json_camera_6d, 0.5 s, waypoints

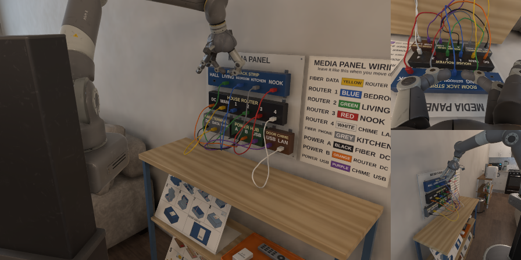R 128 -222 1189, 24 79 57, -73 -23 64, 21, tips 0 -23 158, 30 125 157, 0 21 161, -30 125 156. Base. Camera 582, -3 -95 -33
{"arm": {"position": [0.128, -0.222, 1.189], "rotation": [-0.635, 0.573, -0.518, -0.733, -0.234, 0.638], "gripper": 0.021, "thumb": [0.000, -0.023, 0.158], "index": [0.030, 0.125, 0.157], "middle": [0.000, 0.021, 0.161], "ring": [-0.030, 0.125, 0.156]}, "base": [0.000, 0.000, 0.000]}

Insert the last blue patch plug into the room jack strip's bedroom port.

{"arm": {"position": [0.060, -0.221, 1.106], "rotation": [-0.626, 0.568, -0.534, -0.747, -0.241, 0.619], "gripper": 0.021, "thumb": [0.000, -0.023, 0.158], "index": [0.030, 0.126, 0.156], "middle": [0.000, 0.022, 0.160], "ring": [-0.030, 0.125, 0.156]}, "base": [0.000, 0.000, 0.000]}
